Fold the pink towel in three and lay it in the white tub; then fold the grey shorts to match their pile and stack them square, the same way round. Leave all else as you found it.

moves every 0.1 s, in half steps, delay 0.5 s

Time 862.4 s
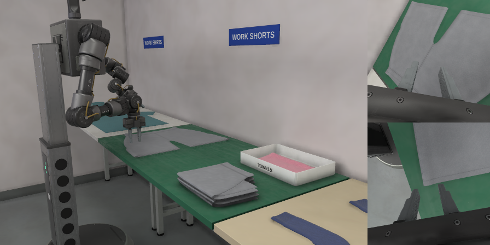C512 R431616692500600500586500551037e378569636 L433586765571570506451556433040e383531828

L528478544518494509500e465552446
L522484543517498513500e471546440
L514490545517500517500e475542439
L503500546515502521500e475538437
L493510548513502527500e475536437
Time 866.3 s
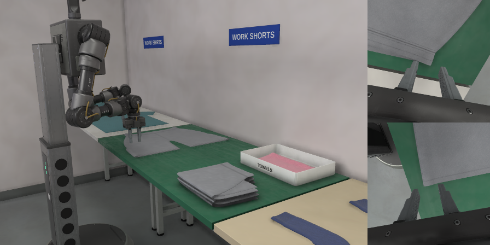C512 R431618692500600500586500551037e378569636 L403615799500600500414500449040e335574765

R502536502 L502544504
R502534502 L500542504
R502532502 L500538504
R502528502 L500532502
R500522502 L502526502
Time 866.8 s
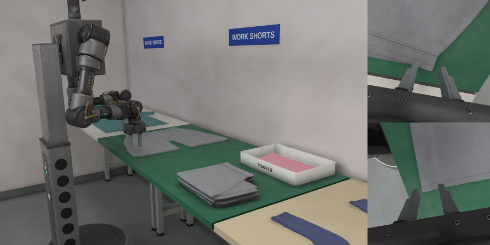C512 R431626693500600500586500551037e377569637 L403624800500600500414500449037e333575767

R500514502 L500516502500500500503
R500506500
hold
L500498500500500500495
hold
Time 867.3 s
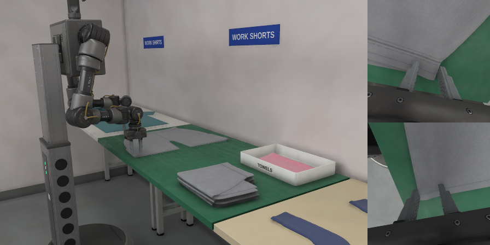C512 R432633693500600500586500551037e377570639 L403633800500600500414500449037e332575771

L500500500500500500495
hold
hold
hold
R500502500 L500502500
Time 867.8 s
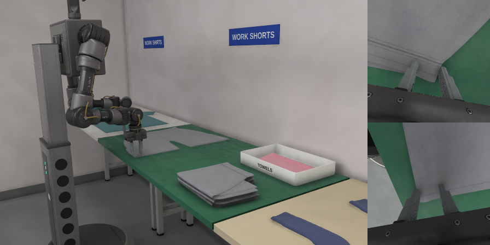C512 R432634693500600500586500551037e377570639 L403634800500600500414500449035e332575771

R500504500 L500506500
R500506500 L500506500
R500506500 L500506500
R500506500 L500506500
hold
R500502500
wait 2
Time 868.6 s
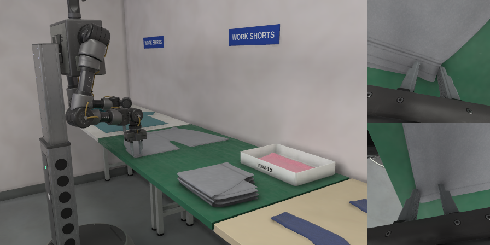C512 R432635693500600500586500551037e377570639 L403635800500600500414500449035e332575772

L500502500
R500502500 L500504500
R500504500
R500506500 L500504500
R500506500
R500508500
R500506500 L500504500
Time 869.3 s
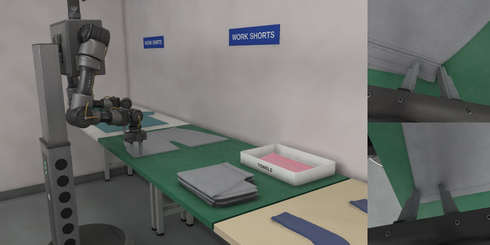C512 R432636693500600500586500551037e377570640 L403636800500600500414500449035e332575772

L500506500
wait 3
R500504500
R502504500498500500493 L502504500498500502495
R504504502
R504506502500500502490 L504506502500500500490
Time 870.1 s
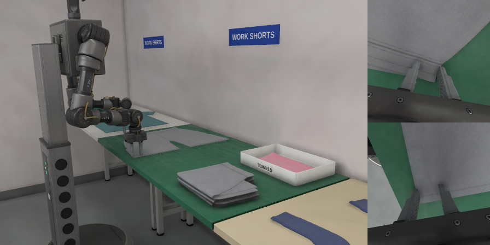C512 R432636693501600500586499551037e377570640 L403636800501600500414501449035e332575772

R504506504 L506506502500500500500
R504504504500500502493 L504504502500500500495
R506504504 L506506504
R506506502500500500494 L506506504500500502495
R508506502 L506504504
R506504502500500500495 L504506502500500502494
R508504502 L504506504
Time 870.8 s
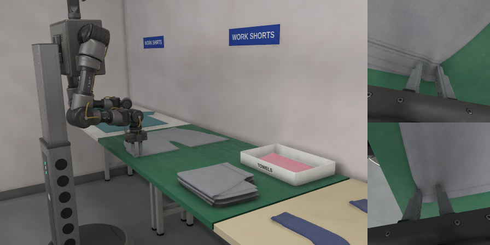C512 R433636694500600500586499551022e377570641 L404636801501600500414501449021e333575772

R506504502498500500496 L506506504500500500496
R506506504 L506506504
R506506504 L506506504498500500495
R508504504 L506504504498500500495
hold
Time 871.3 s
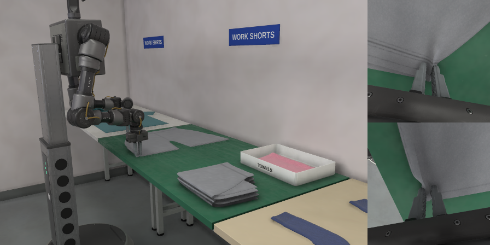C512 R434636695500600501586499551012e378570642 L405636801500600500414500449012e334575773

L502506504
hold
R502506500
hold
hold
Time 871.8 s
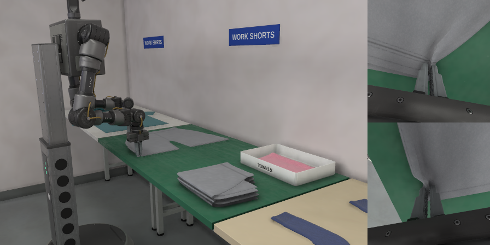C512 R435636695501600500586500551007e379571642 L406636802501600499414500449005e335574773

R502504500
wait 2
R502506500
hold
L500504502
R502504500
L500506502
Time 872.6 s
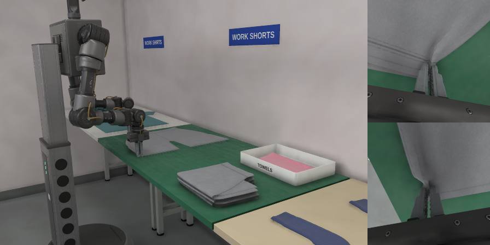C512 R435636695500600500586500551007e380571642 L407636802501600499414500449005e335574773

hold
R502506500
hold
hold
hold
R502504500
hold
hold
R502506500
hold
hold
hold
R502504500
hold
hold
R502506500
hold
hold
hold
R502504500
hold
hold
R502506500
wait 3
R502504500
hold
hold
R502506500
hold
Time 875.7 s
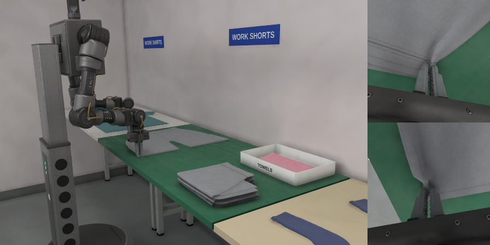C512 R435636695501600500586500551007e380571642 L407636802501600499414500449005e335574773

hold
hold
R502504500
hold
R502506500
hold
hold
R502500500 L502500500
hold
hold
R500502500500500500495 L500502502
R500502500
R500500500 L500500500
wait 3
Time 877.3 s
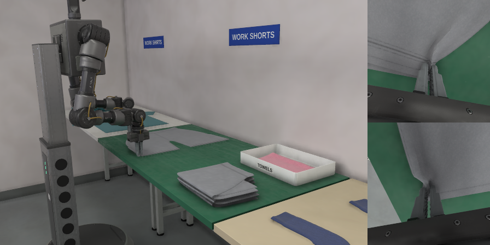C512 R435636695500600500586500551007e380571642 L407635802501600499414500449005e336574773

L500500500500500500507
hold
L500502500
R502504500 L500504502
R502506500 L498506502502500500490
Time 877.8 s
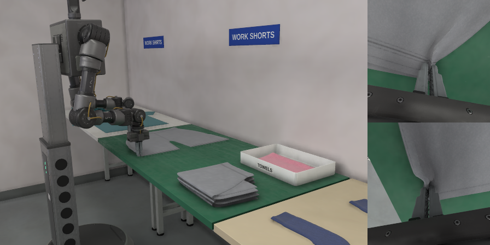C512 R435636695500600500586500551004e379571642 L407635802501600499414500449006e336574773

hold
L498502502
R502502500 L500502502500500502500
L500500502
R502500498
hold
R500502500
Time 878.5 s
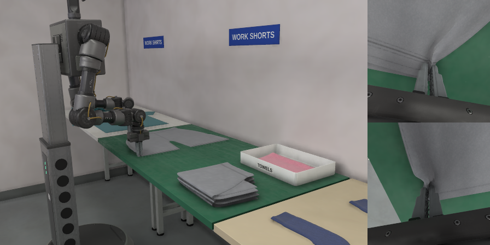C512 R435636695500600500586500551004e379571642 L407635802501600500414501449005e335574773

hold
hold
hold
hold
R504490502 L502496502
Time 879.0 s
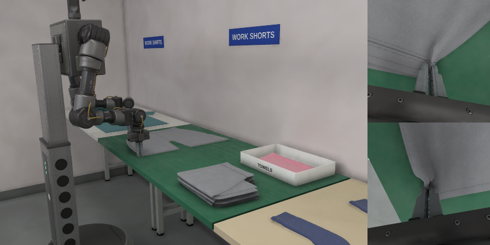C512 R435636695500600500586500551004e379571642 L407635802500600500414500449005e335574773

R510480505502500498500 L506490504500500498500
R516472509504500496500 L510484507
R518468509504500494500 L510482507502500498500
R517464511502500494500 L510480507502500498500
R519462511502500494500 L512478507502500498500
R523458513504500494500 L514476507502500496500
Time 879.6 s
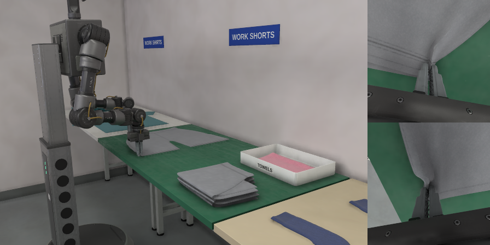C512 R436634696501600500586499551004e380571642 L407634803501600500414500449005e336574773

R525456513504500494500 L516474507
R527454516504500492500 L516474509502500496500
R527454518504500492500 L515474511
R529452518505500490500 L515474511504500496500
R531450518507500490500 L517472511504500494500
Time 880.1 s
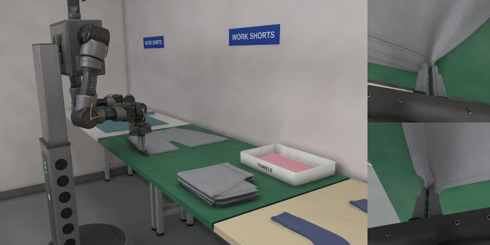C512 R441625698506600503586493551004e382571642 L410630804503600501414503449005e337574773

R535448520507500488500 L519470513504500494500
R537448522509502488500 L521470513504500494500
R539446522507500486500 L523468515504500494500
R541446524507500486500 L523470515504500494500
R541446524507500486500 L523470515504500494500
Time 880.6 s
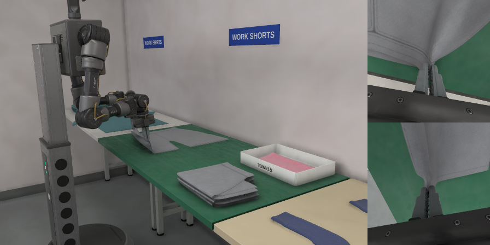C512 R448614702513599507585485551004e388572642 L414623806506600504414507449005e340574774

R543446524509500488500 L523470513504500494500
R543446526509500488500 L523468515504500492500
R543446528509500486500 L523470515504500492500
R545448526507500486500 L525470515504500492500
R547448527507500488500 L527470516504500492500
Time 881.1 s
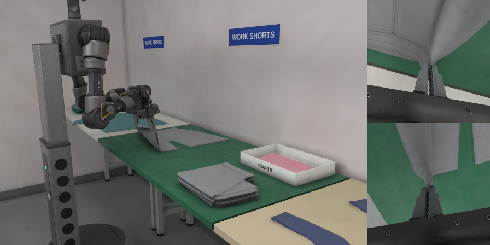C512 R457601708523596513583473549004e396573645 L419616810511599507415512449005e344573775

R549448527507500488500 L527470516504500492500
R548450529507500488500 L525472517504500494500
R545454526507500488500 L525474515504500494500
R545458526507500488500 L525476515504500494500
R545462526507500488500 L525480515504500492500
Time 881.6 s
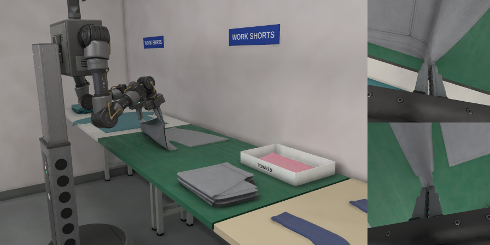C512 R467588714533593520580462547004e405574652 L425608813517598510416519450005e348572777

R545468526507500490500 L525482515
R543472524504500492500 L523486515502500496500
R541474524504500494500 L521488513502500496500
R539476524502500494500 L521488513502500496500
R537480522502502494500 L519488513502500496500
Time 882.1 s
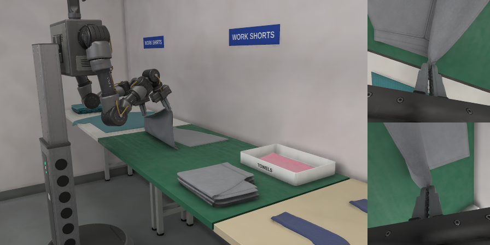C512 R479577721541588524575452545004e415573659 L431602817522597513417525450005e352571780

R535482520502500494500 L519490513502500496500
R533484518504500496500 L517492511
R529486518504500496500 L516494509502500498500
R525490513 L514494509502500498500
R516492509500500496500 L510496507
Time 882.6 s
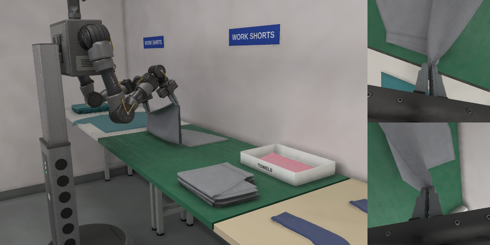C512 R489571727546585527573447543004e423571665 L437599820525596515418529451005e356570783

R506496502
L500500500
hold
hold
hold
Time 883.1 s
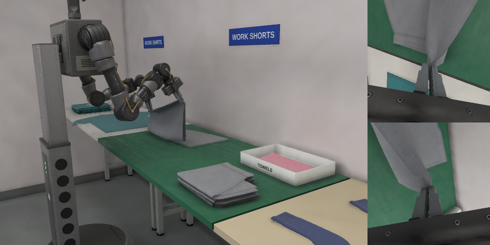C512 R495569731548583529572444542004e427570670 L441598823526595516418531451005e358568785

hold
hold
hold
hold
hold
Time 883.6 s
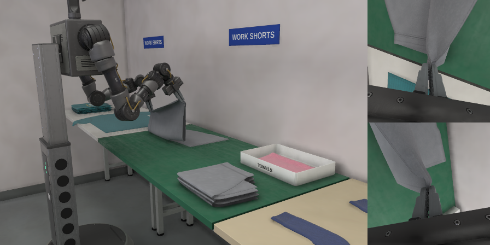C512 R495569731548583529571444543004e427570670 L441598823526595516418531451005e358568785

hold
hold
hold
hold
hold
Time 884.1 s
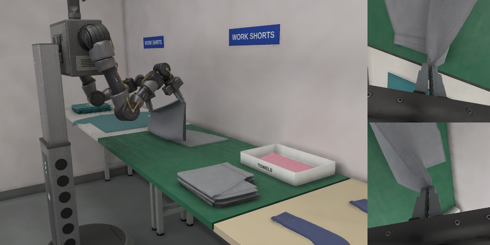C512 R495569731548583529571444543004e427570670 L441598822526595516418531451005e358568785

hold
hold
hold
hold
hold
